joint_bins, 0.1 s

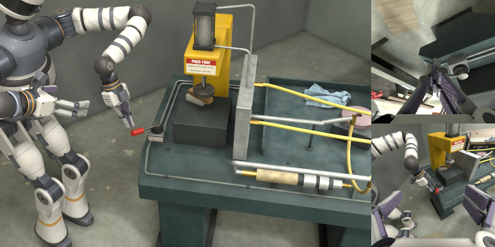R joints 149 73 63 109 -22 -58 124, 391 -158 1019, 11 90 -43, 98 -16 -10, 120. L joints 118 32 72 125 -112 -76 90, 386 86 755, 31 -2 -95, 14 99 3, 0. Torso joints 390. Camera 1153 -873 1704, -38 69 -62, 88 47 -2

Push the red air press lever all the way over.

128 128 128 128 128 128 128 255 126 124 127 120 127 129 129 1 128
